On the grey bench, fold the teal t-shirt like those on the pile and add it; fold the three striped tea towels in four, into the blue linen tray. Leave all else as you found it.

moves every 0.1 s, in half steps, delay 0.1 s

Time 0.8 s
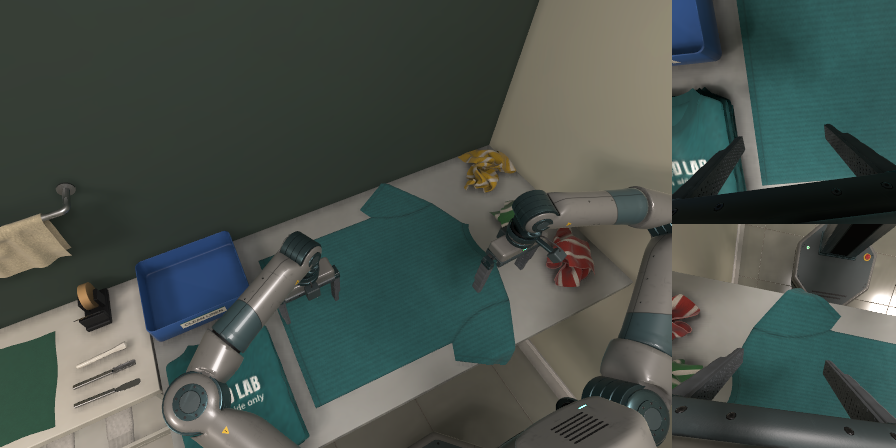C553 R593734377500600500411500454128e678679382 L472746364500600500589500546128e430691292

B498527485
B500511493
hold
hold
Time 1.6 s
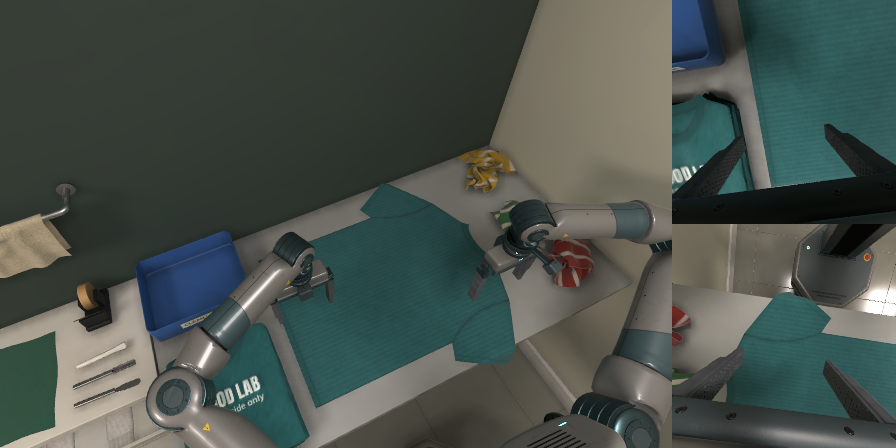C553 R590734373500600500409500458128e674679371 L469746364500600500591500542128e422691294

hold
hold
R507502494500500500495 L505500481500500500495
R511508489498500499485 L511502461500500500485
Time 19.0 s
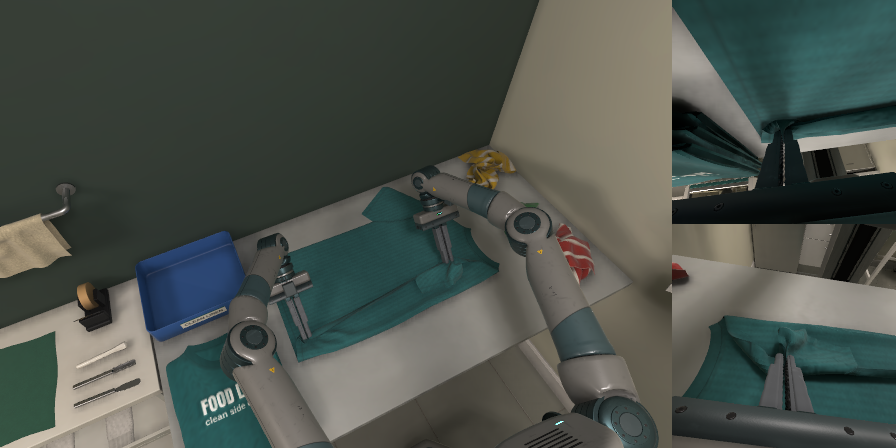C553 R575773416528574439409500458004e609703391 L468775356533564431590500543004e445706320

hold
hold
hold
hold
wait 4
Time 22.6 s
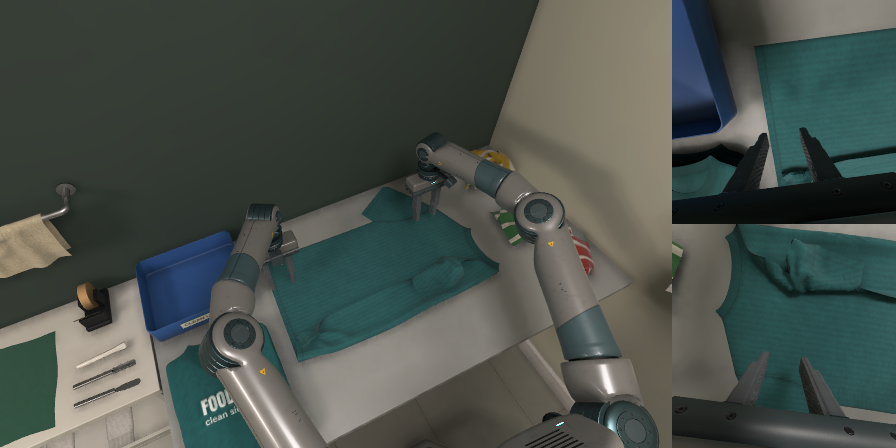C553 R559760452504600493409500458049e608686389 L449760393504600491591500542050e444681314

L489498517
R497498507507500503500
hold
hold
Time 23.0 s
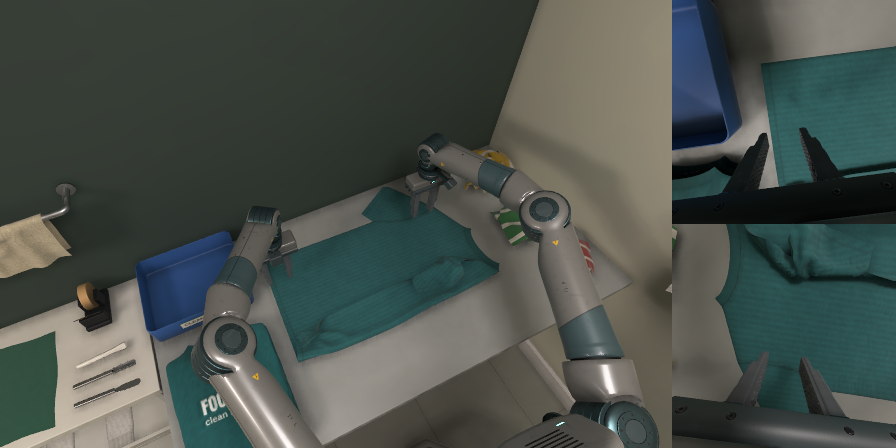C553 R558760456501600499409500458049e610685389 L447760396500600499591501542050e441680311

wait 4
R501498496
R502498494
hold
hold
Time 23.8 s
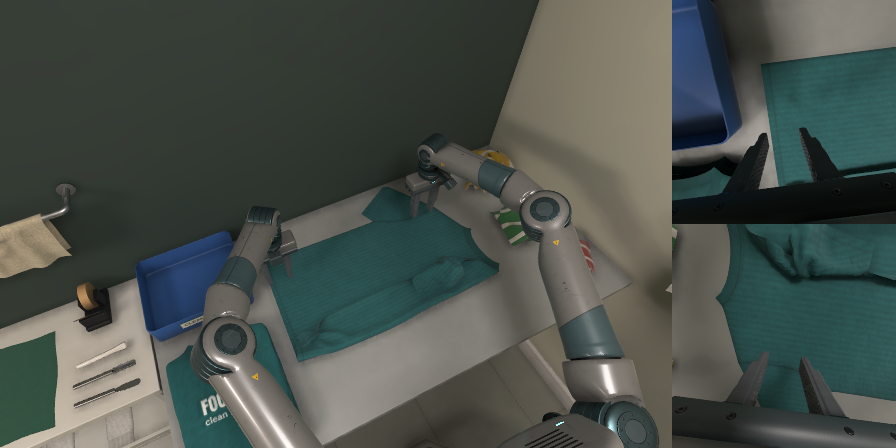C553 R558760456501600500409500458049e610684389 L447760396500600500591500542050e441680311

hold
hold
B503499500
B511495500
B522490501
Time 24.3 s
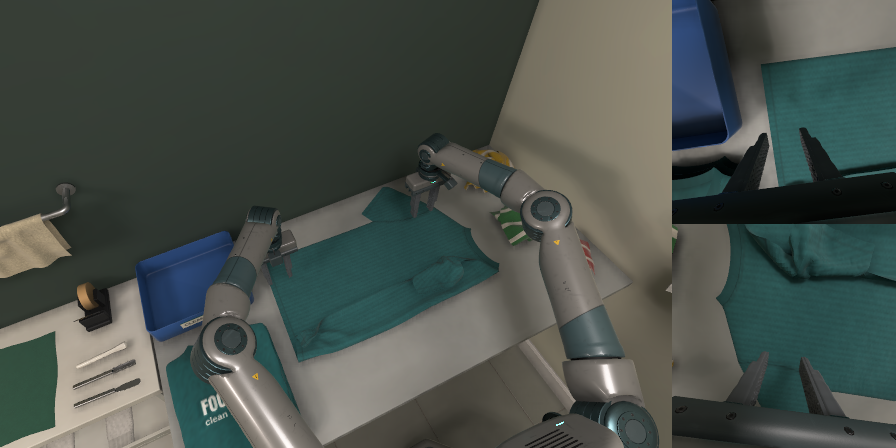C553 R558760456501600500409501458049e611684389 L447760396500600500591500542050e441680311

B533484501
R502506505 B541481501
B544480500
B542481500
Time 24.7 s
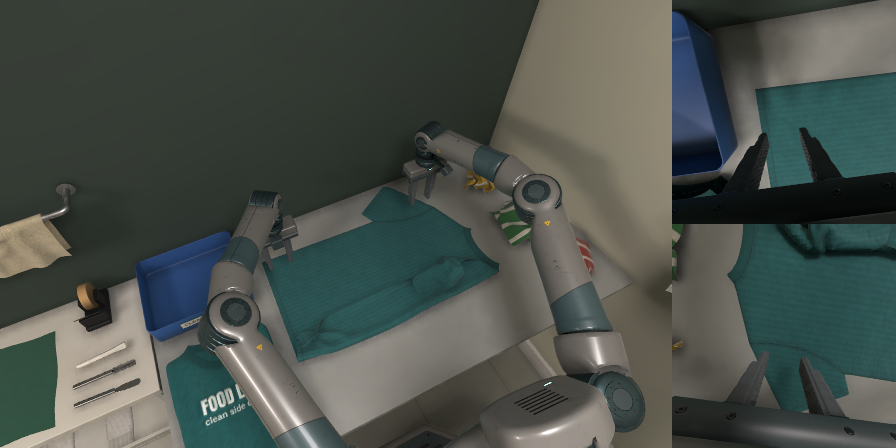C553 R557760472501600500410501457049e610685402 L446760412500600499591500542050e441680325

B536483501
B528487501
B516492500
hold
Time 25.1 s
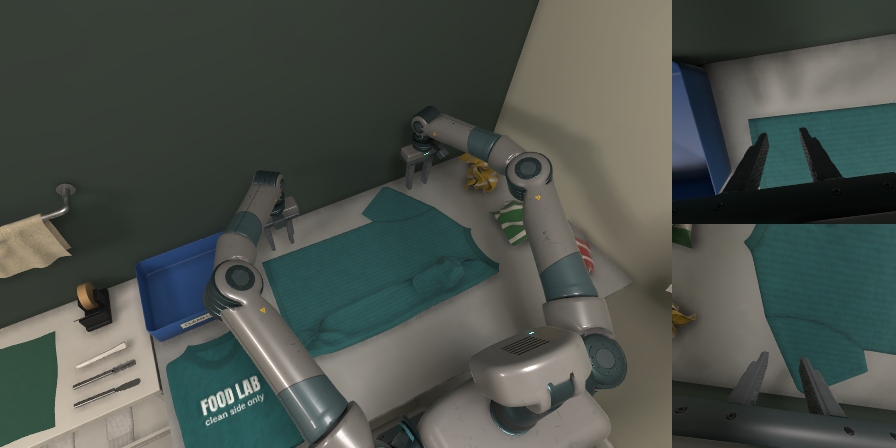C553 R557760487501600499410500457049e610684419 L446760427500600499591501542050e440680341

hold
hold
hold
hold
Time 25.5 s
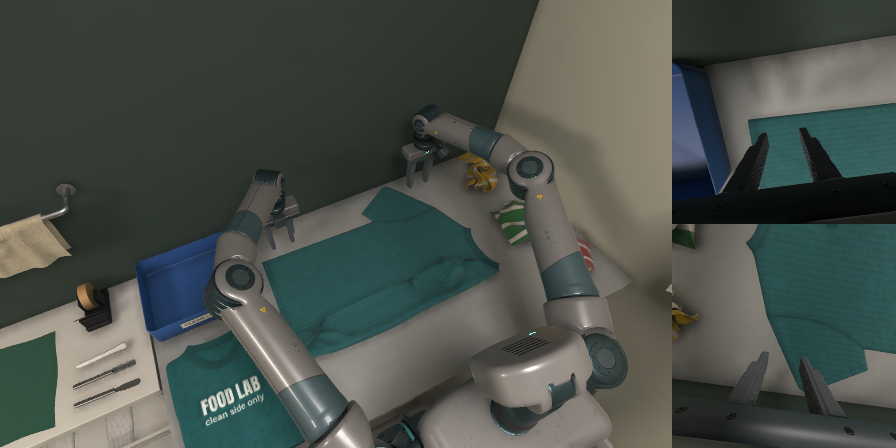C553 R557759487501600500410500457049e611684420 L446759426500600500591500542050e440679342

hold
hold
hold
hold
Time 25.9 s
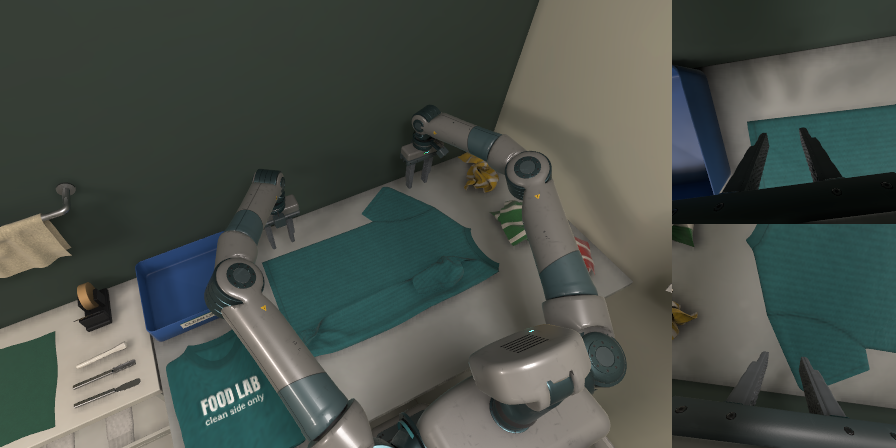C553 R557760488501600500410500457049e610684421 L446760427500600499591500542050e441680343

hold
hold
R491510496 L493510495
R481522495500500500497 L484524492500500500497
R467544491 L471544486
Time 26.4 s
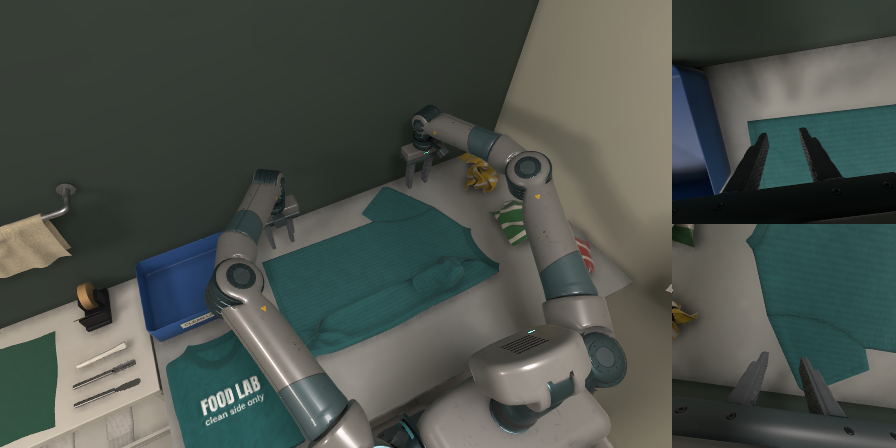C553 R557760488501600500410500457049e610685421 L446760427500600499591500542050e441680343

R454560491500500500497 L462560483
R446570490 L455570482
R443570491 L453572482
R452562492501500503500 L462562483502500501500
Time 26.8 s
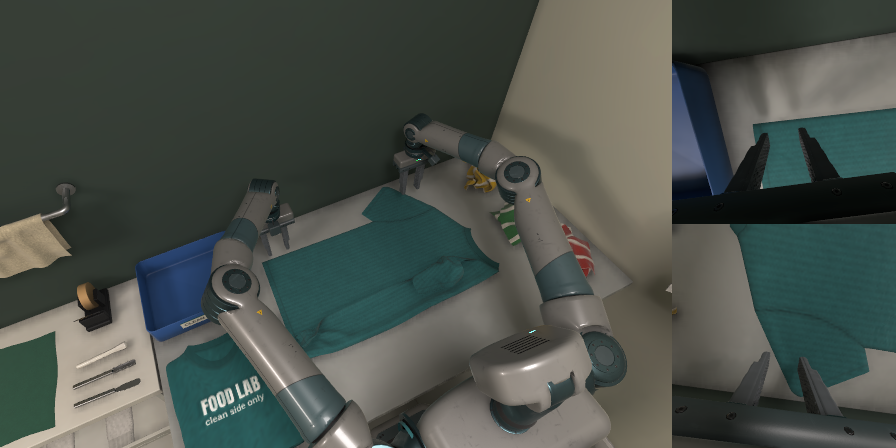C553 R551769487501600499410500457045e604690421 L441769425500600499591500542047e437685341

R464548492 L469548486
R479528494 L482528491502500501497
L491512494500500500497
R497502497 L499502497
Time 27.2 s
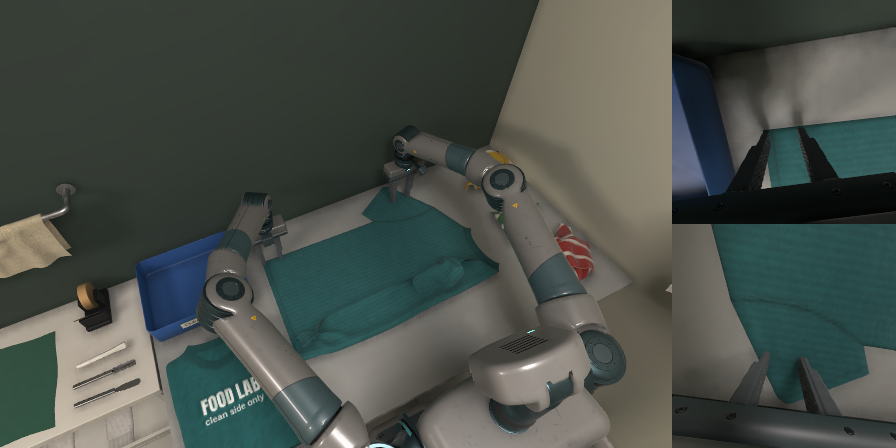C553 R544778486500600500410500457045e599696421 L435778423500600500591500542044e434690340

hold
hold
hold
hold
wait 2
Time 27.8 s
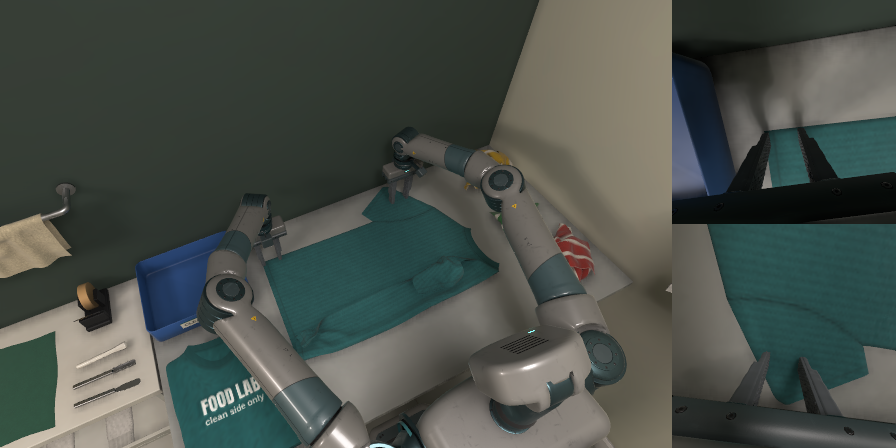C553 R543778486500600500410500457045e598696421 L435778423500600500591500542044e434690340

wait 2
R501502498 L505500498
R501508498 L511506500
R501512496 L513512501
R501514496 L509516499
R503514497 L505514498
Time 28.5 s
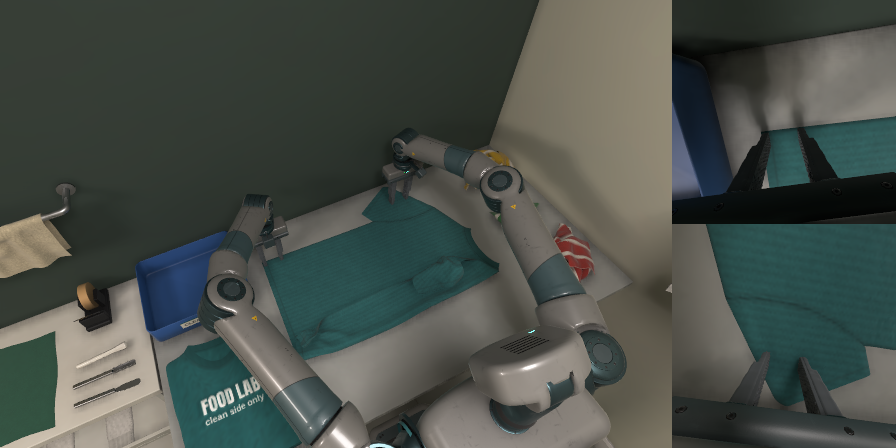C553 R543780486500600500410499457045e598697421 L436780424500600500591500542044e434691340

R503512497 L501512496
R501508496 L501508496
R501508496
L501508498
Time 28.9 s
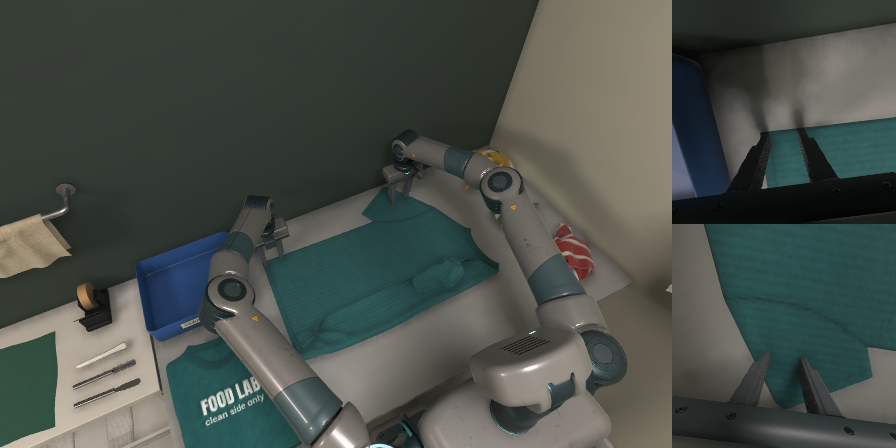C553 R543781486499600500410499457045e598698421 L436781423500600500591500542044e434692340

hold
L501506498
R503506497
R501506496500500500491 L503506499500500500494
hold
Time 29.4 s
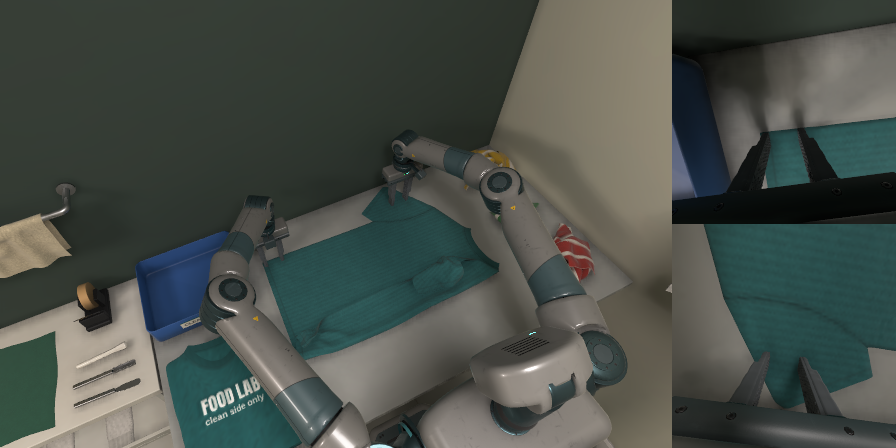C553 R543781486499600500410500457045e598698421 L436781423500600500591500542044e435692341

R500506496500500500490 L504506500500500500494
R498504495500500500497 L504504500
R496504494498500499490 L504504500500500500495
R496506494 L506506500
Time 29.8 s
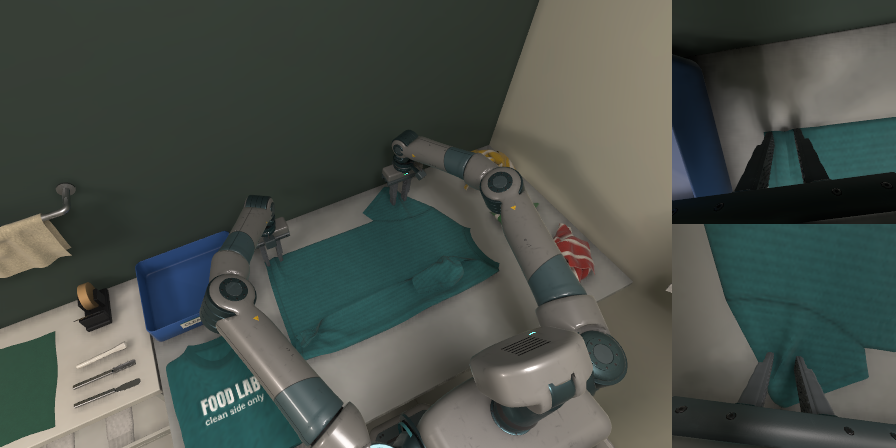C553 R543781486499600500409500457033e598698421 L437781424500600500591500542032e435692341

R496506494500500500497 L504506500501500498494
R496504494500500500500 L506504500
R496506494500500500493 L505504498500500500495
R496506494 L506506500
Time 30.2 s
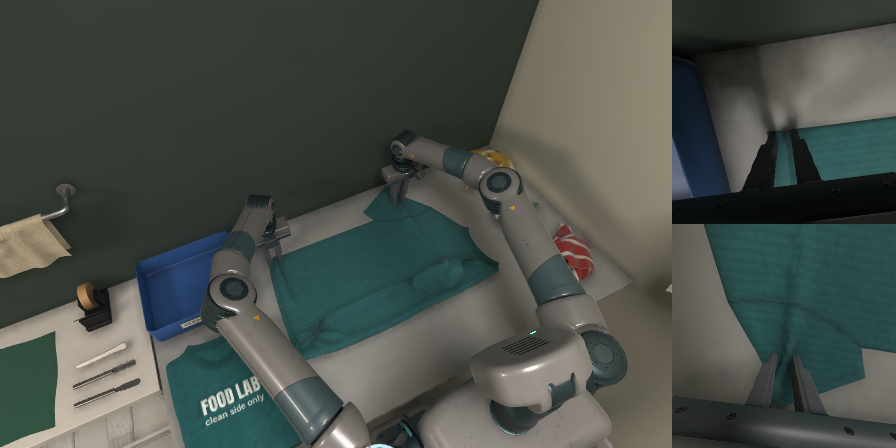C553 R542781485500600500409500458022e598698421 L437781424500600500591500542022e435692341

R496506494500500500496 L504506500500500500495
R496506494 L506504500
R496506494500500500494 L504504500501500498494
R496504494500500500494 L506504500500500500494
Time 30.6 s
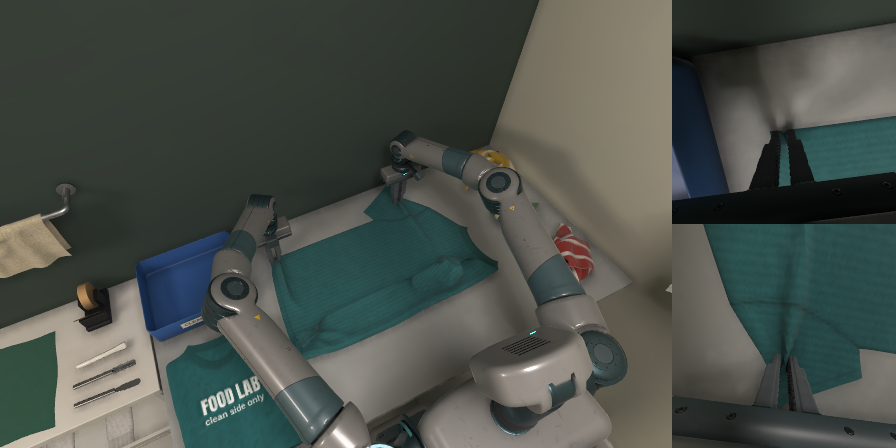C553 R542781485500600500409500458012e597698421 L438781424500600500591500542012e435692342

R496506494
L506506500
R498504495
L504504500
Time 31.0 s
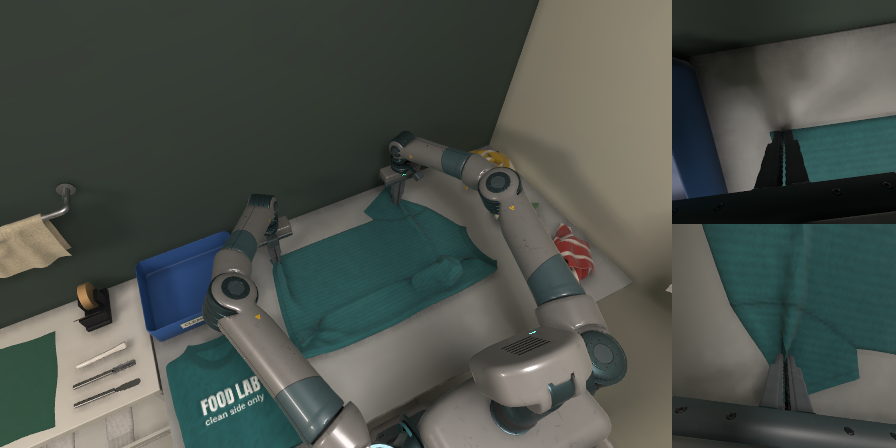C553 R541781485500600500409500458004e597698421 L439781425500600500591500542005e436692342

hold
hold
R500496496 L501498496504500500500
R500484494502500501500 L502490494506500500500
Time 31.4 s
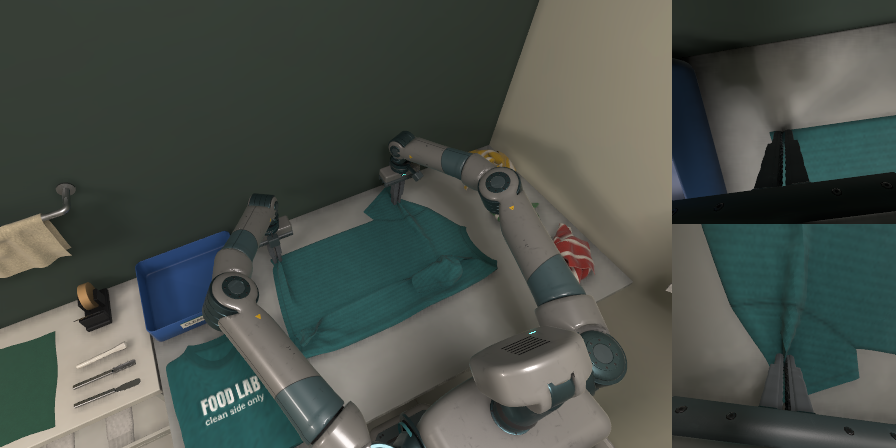C553 R541781485500600500409500458004e597698421 L439781425500600500591501542005e436692342

R503466488506500502500 L503478493510500502500
R506448485509500504500 L503466488513500505500
R510440480512500507500 L506458485517500507500
R511440477514500508500 L507458483519500507500
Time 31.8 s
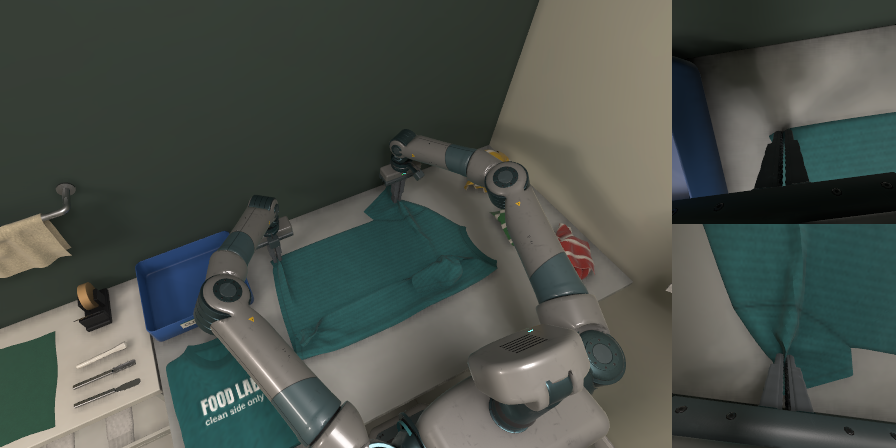C553 R541776483499600504409500458004e601694421 L439778424498600505591500542005e433689338

R512446475516500508500 L507462481520500508500
R513452473516500508500 L508466480520500510500
R514456469516500508500 L509468478520500510500
R517458464516500508500 L510472476520500510500
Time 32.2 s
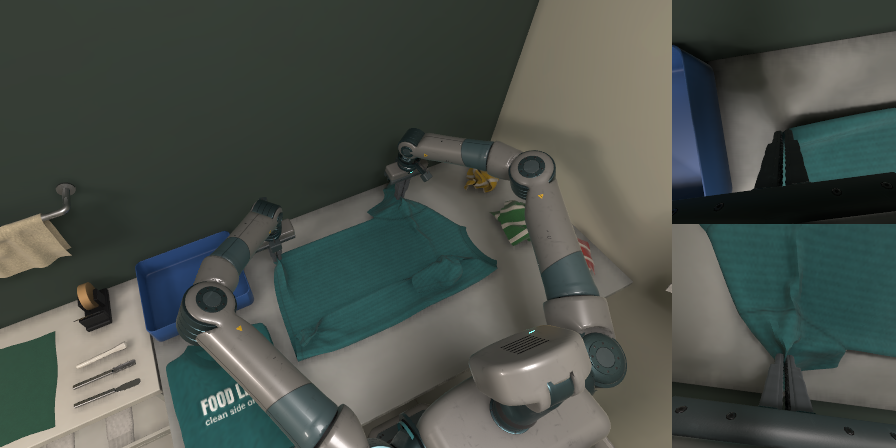C553 R543768480494599513409500458004e612684420 L440772421493598516591500542005e428682331

R518462460518500509500e560450485 L510476474520500508500
R519466458518500509500e559452482 L511480472522500509500
R522468455518500509500e559460482 L512482470522500509500e474492457
R522470450516500508500e563478486 L514484471522500511500e473500459
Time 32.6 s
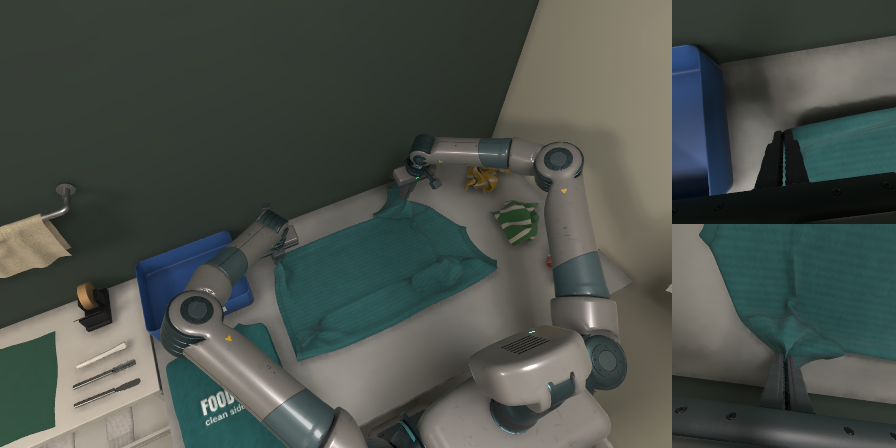C553 R545762474490597523409500458004e623675418 L442768417488595528591499542005e425677323

R522472449516500508500e569492488 L514486471520500510500
R523474447516500508500e565496489 L514486471520500510500
R525478448516500508500 L514488471520500508500
R526480446516500508500 L514488469520500508500
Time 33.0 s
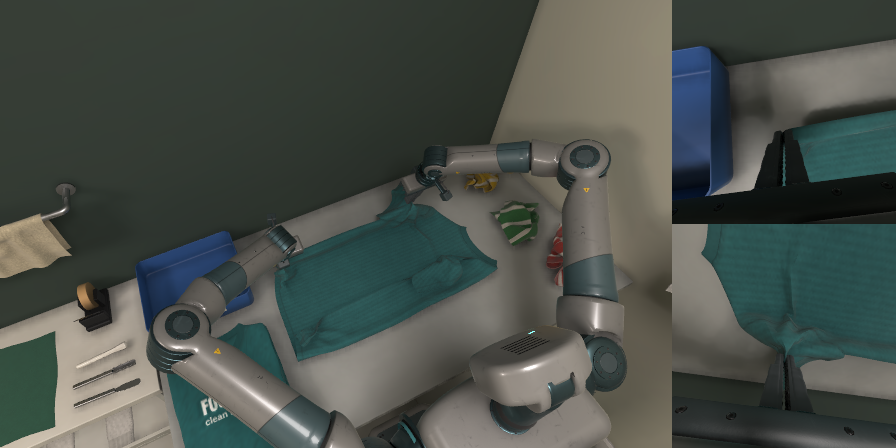C553 R549758466485594532409500458004e635672415 L444766413482591538591500542005e420676316

R526486446519500507500 L515492467520500508500
R526494444519500507500 L515494467520500510500
R526502446517500507500e549512491 L515500467520500510500
R526508446516500508500e549530496 L514502469520500510500
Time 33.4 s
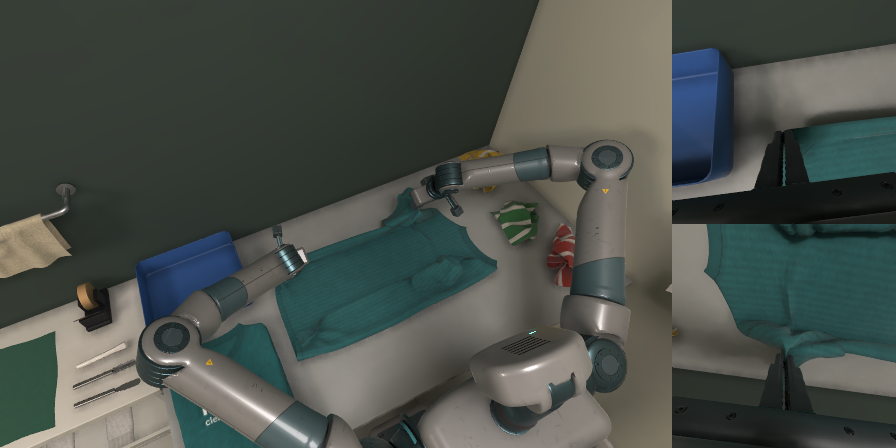C553 R553756458481589541409500458004e644670412 L446765408478585548591499542005e417676310

R525514448516500508500e546536499 L514506469520498510500
R523518447516500508500 L516508470520500508500
R524522449517500507500 L514510469519500507500
R522524449515500506500 L514512469519500507500e483546489
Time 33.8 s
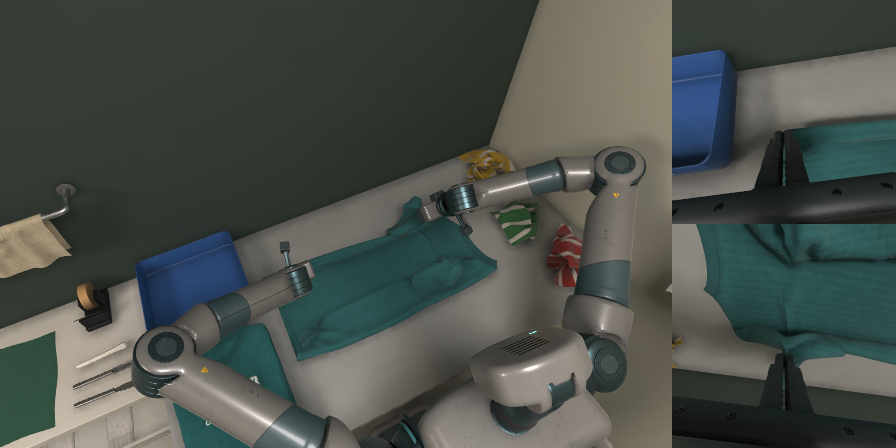C553 R557758449477584549409500458004e652674411 L448766403474578557591500542005e415679306

R522528450515500506500 L514512471520500510500e480560490
R521530452514500508500 L514514471520500510500e480564490
R520534454516500508500 L513516473520500510500
R519536456516500508500 L512518475520500510500
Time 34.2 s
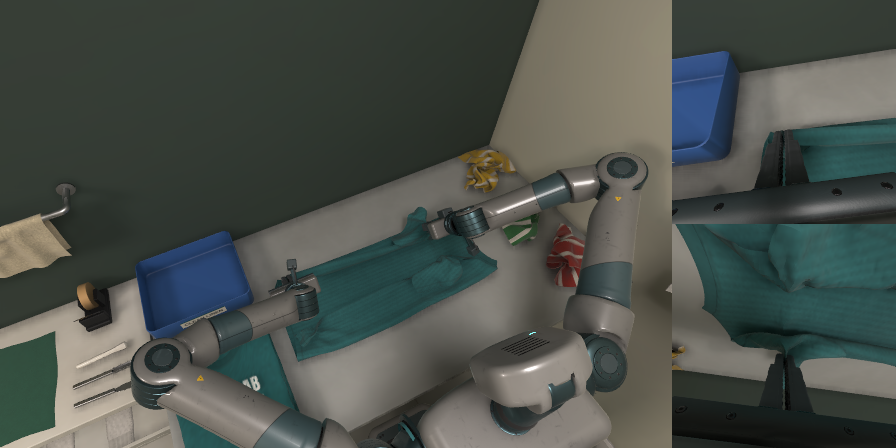C553 R560763442474579556409500458004e657679412 L450769399470570565591500542005e412687304

R519542458515500506500e514564514 L512522475520500510500
R517544464513500505500e509576514 L511524477519500507500
R514540471511500504500 L511522478515500506500
R511530478509500506500 L508516484513500505500
